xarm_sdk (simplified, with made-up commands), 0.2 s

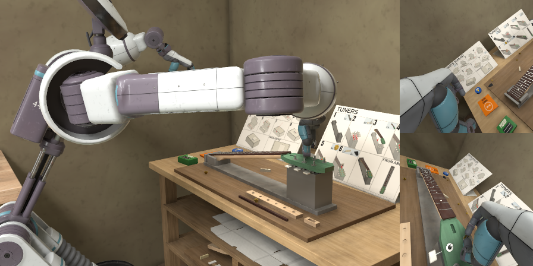R 761 -159 169, -1 -1 -100, 60 80 -1, 0, tips 24 41 133, 28 70 136, 9 54 91. L 561 517 352, 1 0 -100, -100 0 -1, 42, tips 22 -16 147, 21 -101 148, 9 -55 93. Base. Camera -19 -1274 566, 33 92 -23, 94 -35 -4
right.set_servo_cartesian([761.2, -158.5, 168.7, -179.4, -0.1, 143.1])
right.set_gripper_position(2)
right.move_thumb(23.7, 41.4, 133.1)
right.move_index(27.7, 69.8, 135.7)
right.move_middle(9.0, 54.3, 91.1)
left.set_servo_cartesian([561.3, 517.1, 351.6, -179.7, -0.2, -89.9])
left.set_gripper_position(297)
left.move_thumb(21.8, -15.6, 146.8)
left.move_index(21.5, -100.6, 148.4)
left.move_middle(8.9, -54.6, 92.8)
base.move(0.0, 0.0, 0.0)

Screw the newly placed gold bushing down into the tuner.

right.set_servo_cartesian([759.9, -159.2, 168.7, -179.4, -0.1, 127.6])
right.set_gripper_position(1)
right.move_thumb(24.5, 45.7, 132.1)
right.move_index(27.7, 64.8, 133.7)
right.move_middle(9.0, 54.3, 87.1)
left.set_servo_cartesian([561.6, 517.1, 351.5, -179.7, -0.2, -89.9])
left.move_thumb(20.9, -16.4, 146.6)
left.move_index(21.4, -100.5, 148.4)
left.move_middle(8.9, -54.6, 92.3)
